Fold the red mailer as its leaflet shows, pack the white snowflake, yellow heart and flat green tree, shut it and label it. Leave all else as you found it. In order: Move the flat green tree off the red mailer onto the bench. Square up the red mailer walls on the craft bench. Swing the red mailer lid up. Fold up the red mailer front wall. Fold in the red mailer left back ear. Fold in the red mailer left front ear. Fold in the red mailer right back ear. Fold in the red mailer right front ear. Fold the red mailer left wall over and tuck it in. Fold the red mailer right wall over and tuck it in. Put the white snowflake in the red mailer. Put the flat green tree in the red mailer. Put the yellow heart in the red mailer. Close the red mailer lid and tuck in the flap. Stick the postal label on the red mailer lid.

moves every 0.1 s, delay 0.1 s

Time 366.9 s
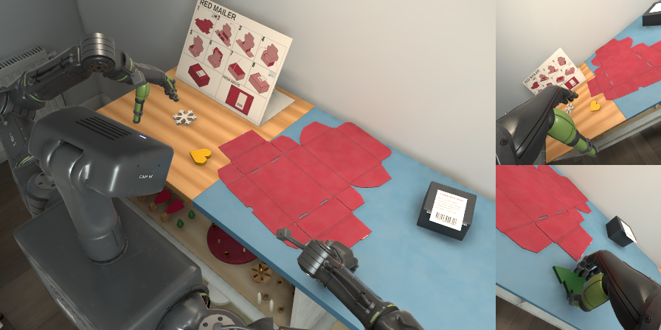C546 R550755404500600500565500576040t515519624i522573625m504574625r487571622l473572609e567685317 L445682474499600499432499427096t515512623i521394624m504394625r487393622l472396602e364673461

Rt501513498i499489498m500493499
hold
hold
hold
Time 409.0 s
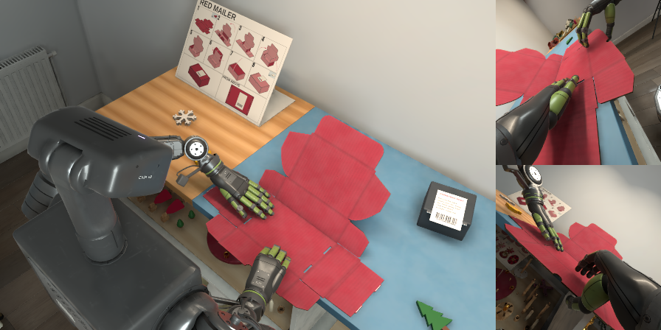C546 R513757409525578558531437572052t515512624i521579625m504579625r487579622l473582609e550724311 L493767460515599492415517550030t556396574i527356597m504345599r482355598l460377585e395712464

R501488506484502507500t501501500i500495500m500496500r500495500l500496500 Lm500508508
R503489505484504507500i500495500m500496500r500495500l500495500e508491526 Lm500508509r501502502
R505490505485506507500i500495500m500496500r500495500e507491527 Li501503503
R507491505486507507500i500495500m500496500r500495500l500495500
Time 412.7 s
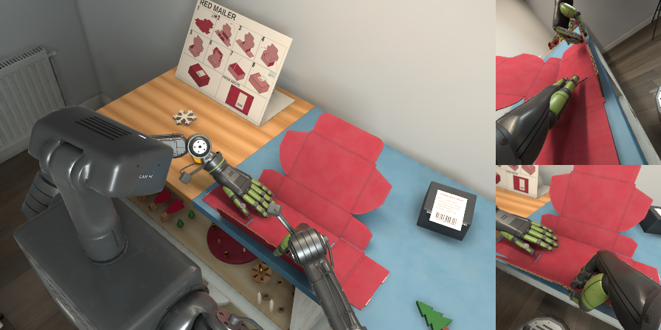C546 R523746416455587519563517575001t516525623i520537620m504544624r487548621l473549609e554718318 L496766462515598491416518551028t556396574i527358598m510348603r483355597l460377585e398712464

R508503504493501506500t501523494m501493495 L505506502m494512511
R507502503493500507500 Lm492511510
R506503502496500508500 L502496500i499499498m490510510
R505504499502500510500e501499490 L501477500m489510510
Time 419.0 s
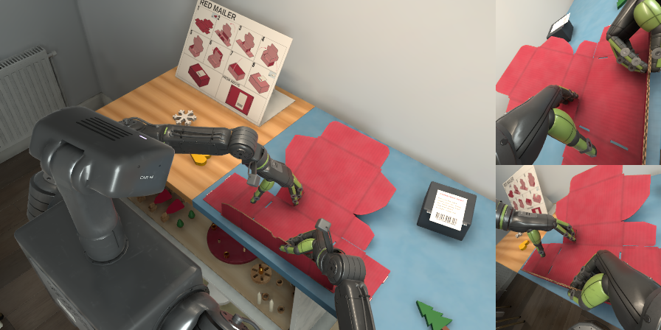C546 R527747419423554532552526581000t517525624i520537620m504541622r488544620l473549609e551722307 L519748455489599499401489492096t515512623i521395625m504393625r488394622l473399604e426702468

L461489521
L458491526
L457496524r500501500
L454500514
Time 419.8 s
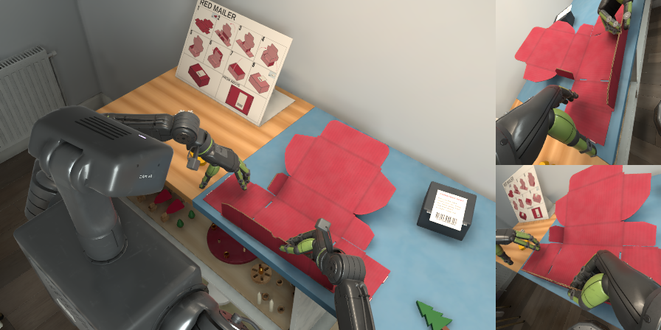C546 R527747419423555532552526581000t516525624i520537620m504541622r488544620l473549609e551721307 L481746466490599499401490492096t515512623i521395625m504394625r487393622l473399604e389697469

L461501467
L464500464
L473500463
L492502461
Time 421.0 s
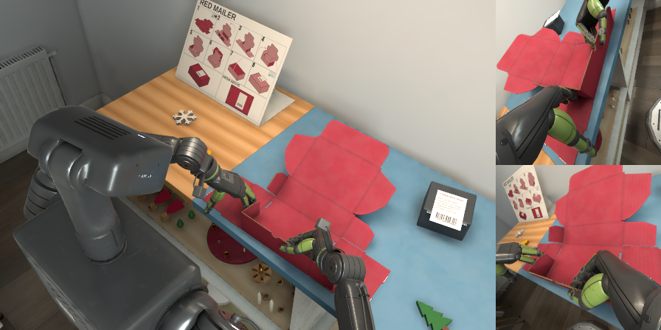C546 R527747419423555532552526581000t516525624i520537620m504541622r488544620l473549609e551721307 L490750447489599499401489492096t515512623i521396625m504394625r487394622l473399604e396703469

L514499467i500497499
L505498480
L498499501
L490500525
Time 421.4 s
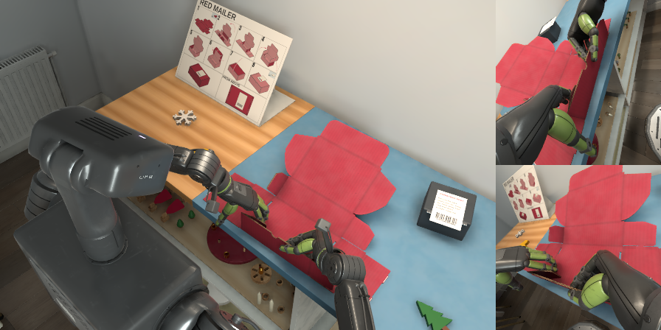C546 R527747419423554532552526581000t516525624i520537620m504541622r488544620l473549609e551721307 L496750437489599499401489492096t515512623i521394624m504394625r487393622l473399604e408707468

L480498537500501499500
L466494530500503499500
R500506496 L457490521500505499500i500501500
L456484519500508498500
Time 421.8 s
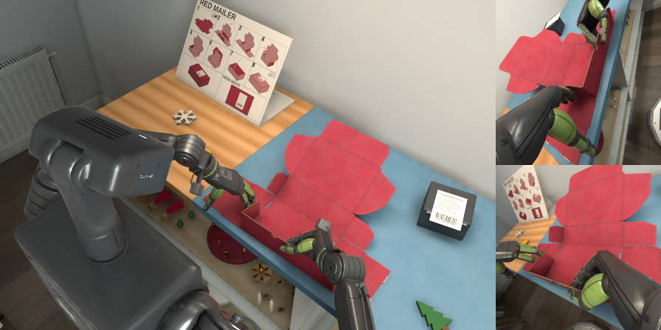C546 R527747419423554532552526581000t516525624i520537620m504541622r488544620l473549609e551721307 L484749451490600499401490496096t515512623i521393624m504394625r487393622l473399604e394702469

L465484516500508497500
L482490508500505498500
hold
L501499499
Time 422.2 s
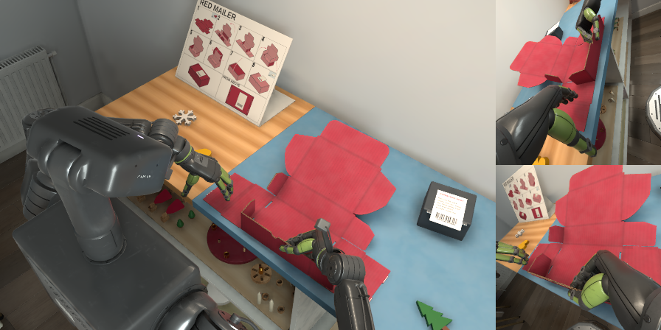C546 R527747419423555532552526581000t516525624i520537620m504541622r488544620l473549609e551721307 L472744456494600500400494505096t515512623i521394624m504394625r487393622l473399604e377693466

hold
hold
L487496510500506499500
L475493521499513496500
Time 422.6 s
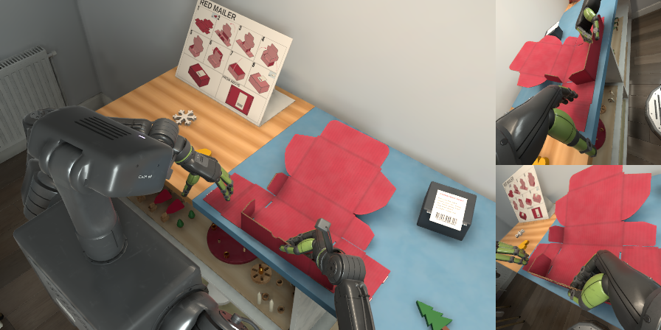C546 R527747419423555532552526581000t516525624i520537620m504541622r488544620l473549609e551721307 L472744457494600500400494506096t515512623i521394624m504394625r487393622l473399604e377693466

L476496526499516495500
L484502525498516494500
L488506524498517494500
L490507524498517495500
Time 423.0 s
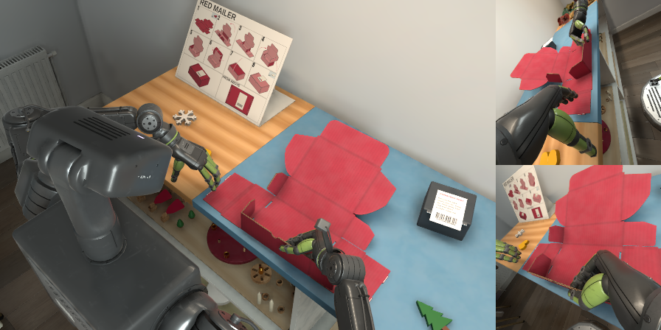C546 R527747419423555532552526581000t516525624i520537620m504541622r488544620l473549609e551721307 L462744468502600497404502529096t515512623i521394624m504394625r487393622l473399604e368688463

L492507523498517495500
L492506523498517494500e511506505
L492506523499516494500
L493506521499516495500
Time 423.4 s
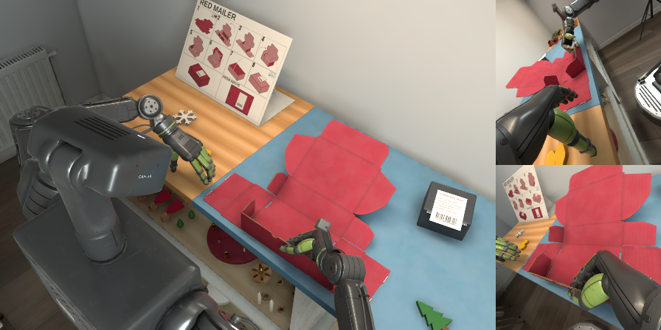C546 R527747419423555532552526581000t516525624i520537620m504541622r488544620l473549609e551721307 L459747479509599492415512552096t515512623i521394624m504394625r487393622l473399604e370691463

L496504512499510497500
hold
hold
hold
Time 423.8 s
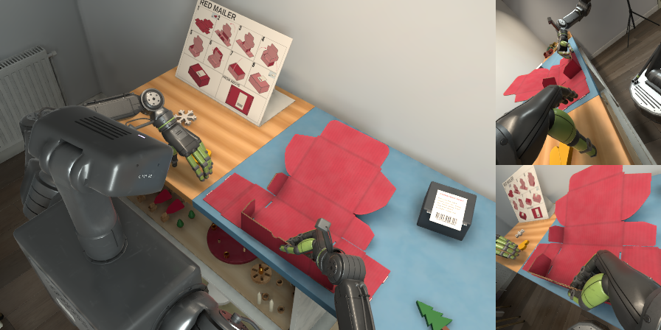C546 R527747419423555532552526581000t516525624i520537620m504541622r488544620l473549609e551721307 L457749484512599489423516561096t515512623i521394624m504394625r487393622l473399604e375694465

hold
R500504496501499503500
R501501495504499506500
R503494494507499509500
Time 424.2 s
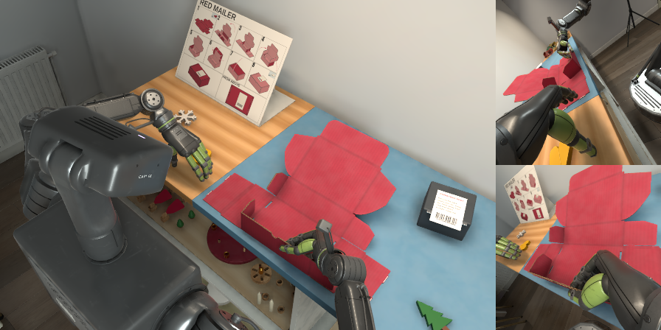C546 R527747419421552533551526582000t516525623i520537620m504541622r488544620l473549609e551722306 L457749484512599490423516561096t515512623i521394624m504394625r487393622l473399604e375693465

R505486493509499511500t498521494i498485490
R507482492510500513500
R508482492511500513500 L502499497
R508482492511500513500t500522494 L514501487
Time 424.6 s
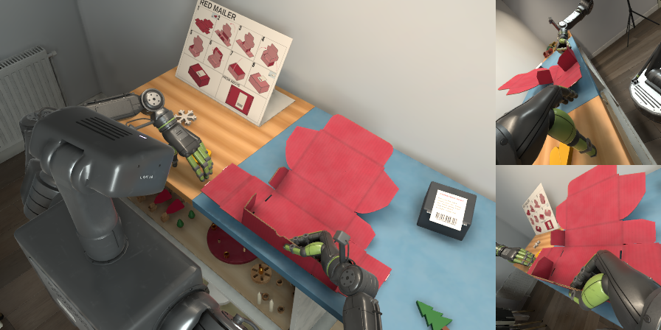C546 R529741416414534539548523585000t514525623i520536620m504541622r488544620l473549609e548723302 L458749483512599490423516561096t515512623i521394624m504394625r487393622l473399604e375693465

R508484492511499513500 L527504476
R506491494507499509500 L533505471
R502496497 L533505470
L533504471
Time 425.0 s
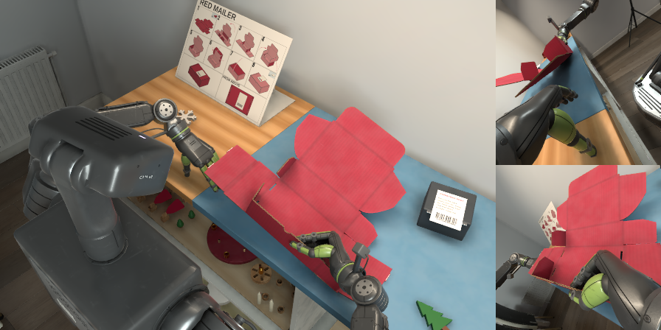C546 R532735414411518542545519588000t514525624i520536620m504541622r488544620l473549609e544726299 L469751474512599490423516561096t515512623i521394624m504394625r487393622l473399604e379696466

R498501500500500500500t501522494 L530504473
R495507503496500496500 L518502483e512503503
R491512505492500491500
R490515506490500489500 L500498499
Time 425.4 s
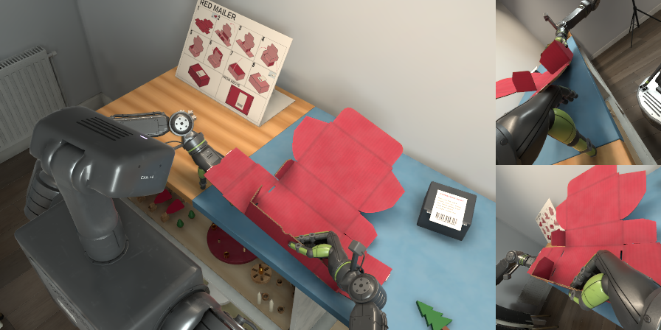C546 R531737415412524541546520587000t515525624i520536620m504541622r488544620l473549609e545726300 L479753465512599490423515562096t515512623i521394624m504394625r487393622l473399604e386700467

R491517506490500489500
R492518506490500488500
R493518505490500489500t502523494 L501498498499500499500
R496515502493500494500e504497509 L510494491496500495500
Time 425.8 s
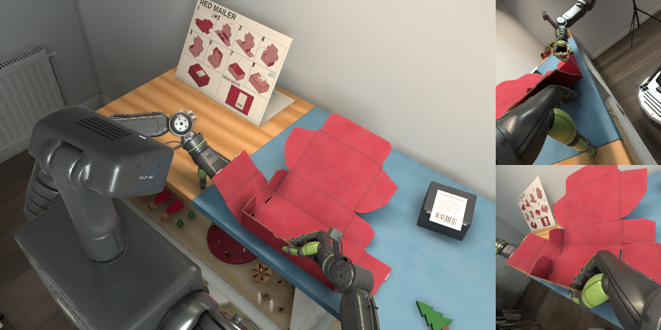C546 R527745418419545536550524583000t514525624i519536620m504542623r488544620l473549609e550722303 L479753465512599490423516561096t515512623i521394624m504395625r487393622l473399604e386700467

R498510500e501499504 L519491483494500491500
R499509498 L523491480493500490500m499498500
R499508498499499500500 L518493484495500493500
Rt502526491i499496498m501498499 L497499502501499501500
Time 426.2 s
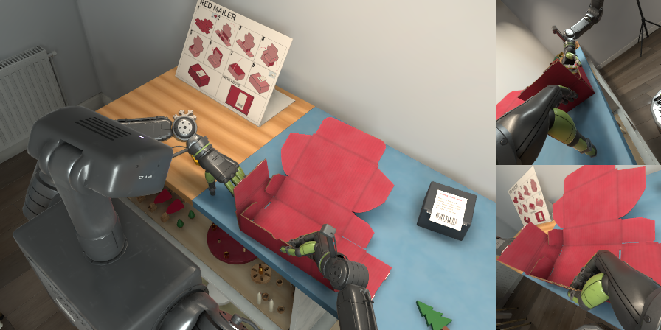C546 R527747419420549535551525582000t516524624i519535619m504541622r488544620l473549609e551721305 L487750458523595481425530559096t515512623i521394624m504395626r487393622l473399604e388703467

R498508498 L474505518505498508500m500497499
L461505525507494510500
L459500523507490510500
L465491516504487510500
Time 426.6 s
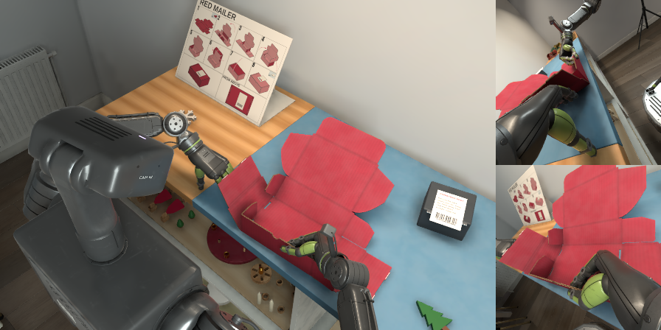C546 R527747419420550534551526582000t517526623i520537620m505541622r488544620l473549609e551721305 L476751465514598490419517556096t515512623i521394624m504393625r487393622l473399604e383699466

R498507499499500499500 L474483509501485508500m500501500
R498506499496500495500 L482476504499484507500
R497505499492500491500 L486472500497484507500
R497505500490500489500 L490470498497484507500
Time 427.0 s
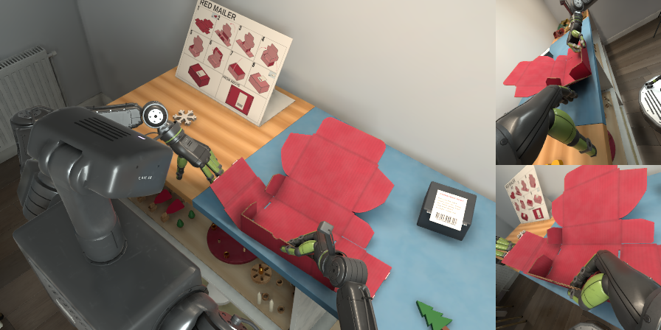C546 R527747418423555532552526581000t518526623i520538621m505542623r488545620l473549609e552720306 L465743469504600493407506535096t515512623i521394624m504393625r487393622l473399604e371690464

R497504500490500489500 L494469496497484506500
R497504500490500489500m500496497 L500468492496485505500
R497504501490500489500 L506468487495484505500
R497504501490500489500 L512470483495484505500e508494506
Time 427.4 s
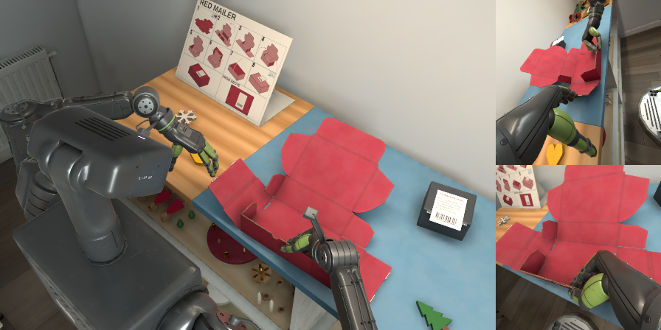C546 R527747419433570523557529577000t517526623i520538621m504542623r488545620l473549609e554717311 L463729466497599488401499512096t515512623i521394624m504393625r487393622l473399604e367684463

R497503500490500489500 L517474481495484504500e515495509
R497503500493500493500 L520483480495483502500
L523492479495483500500
L525499478495483499500
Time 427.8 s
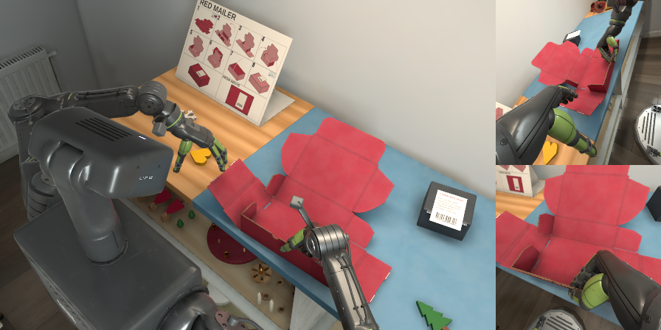C546 R527747419441580516560530574000t516526623i520537620m504543623r488545620l473549609e556716318 L471720458497598480401494487096t515512623i521394624m504393625r487393622l473399604e372683466

L527503478495483499500
Rt503524492m502494496 L528504478496483498500
L528504479496483498500
L528505479495483498500
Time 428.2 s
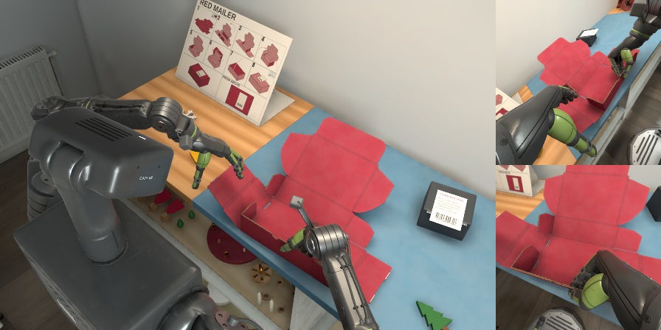C546 R527747419442580516560530574000t516526623i520537620m504543623r488545620l473549609e556716318 L483721448505597475408494462096t515512623i521394624m504393625r487393622l473399604e383686470

L528505479496483498500
L529504479496482498500
L529504480495482499500
L529504480495483499500
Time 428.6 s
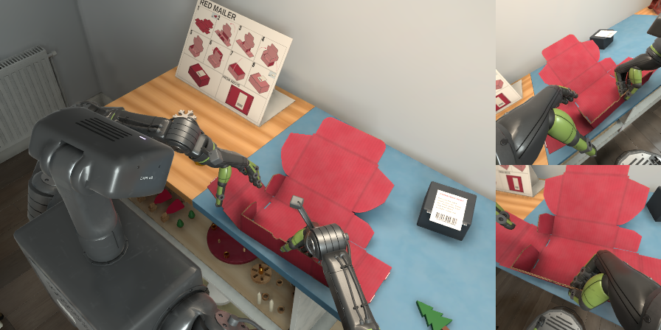C546 R527747419442580516560530574000t516526623i520537620m504543623r488545620l473549609e556716318 L496724439514595471421493440096t515512623i521394624m504393625r487393622l473399604e400692472

Rt504524492m502493495 L527503482497484498500
L516502488498490499500
L504500496
L499499500
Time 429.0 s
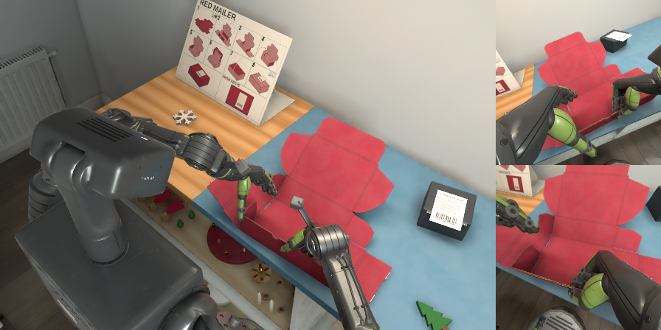C546 R527747419441579516560530574000t517526623i520537620m504542623r488545620l473549609e556716318 L506725432521593470433491426096t515512623i521394624m504393625r487393622l473399604e417697471

hold
hold
hold
L498499501
L498499502
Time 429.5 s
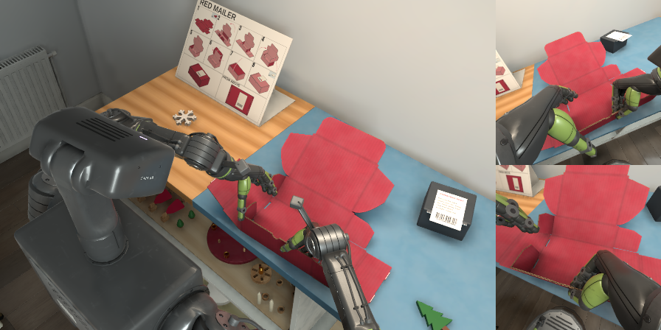C546 R527747419441580516560530574000t517526623i520538620m504542623r488545620l473549609e556716318 L506725433521593470433491426096t515512623i521394624m504393625r487393622l473399604e418697471

hold
hold
L510518493e509508496
L519537487e517519491
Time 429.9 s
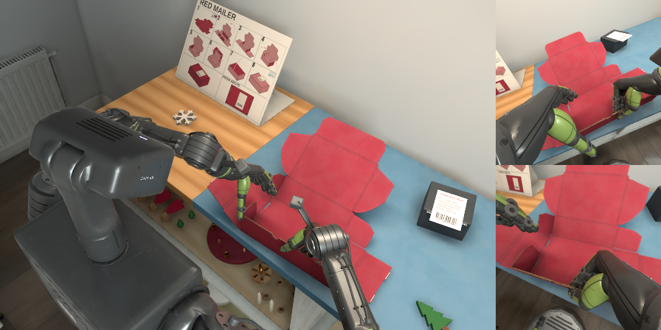C546 R527747419442580516560530574000t517526623i520538621m504542623r488545620l473549609e556716318 L506726433521593470433492426096t515512623i521394624m504393625r487393622l473399604e417697471

L517547491e511525489
L511547500e500524491
L506537505e497517493
R498503500 L504526506e497512495
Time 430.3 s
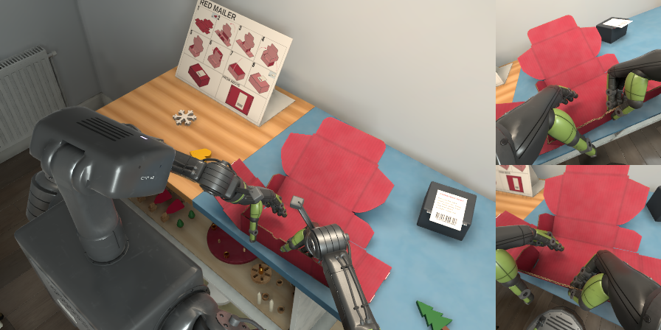C546 R527747419441580516560530574000t517526623i520538620m504542622r488545620l473549609e556716318 L513746430521593470433491427096t515512623i521394624m504393625r487393622l473399604e421706467

L502520504e497509496
L500517501e497507497
L499509501
hold
